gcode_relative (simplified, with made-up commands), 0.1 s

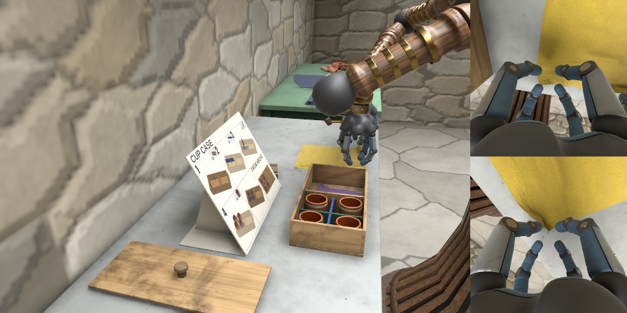R 398 -311 50, -1 -1 -100, 35 -94 0, 45, tips 0 -32 179, 32 0 179, 0 32 179, -32 0 179. L 400 -80 52, 0 1 -100, 84 -55 0, 44, tips 0 32 179, 32 0 179, 0 -32 179, -32 0 179. Base. Camera 394 1338 624, 30 -88 -38, -95 -31 -3

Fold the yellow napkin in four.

T1 G91 G1 X6.5 Y-1.5 Z2.4 A-0.2 B0.1 C8.3 S62.2
T1 M100 (thumb) 0.0 -6.0 0.0
T1 M100 (index) 6.0 0.0 0.0
T1 M100 (middle) 0.0 5.9 0.2
T1 M100 (ring) -5.0 0.0 0.0
T2 G91 G1 X6.2 Y3.2 Z2.4 A0.0 B0.0 C5.6 S60.8
T2 M100 (thumb) 0.0 6.0 0.0
T2 M100 (index) 4.9 0.0 0.0
T2 M100 (middle) 0.0 -4.9 0.0
T2 M100 (ring) -4.9 0.0 0.0
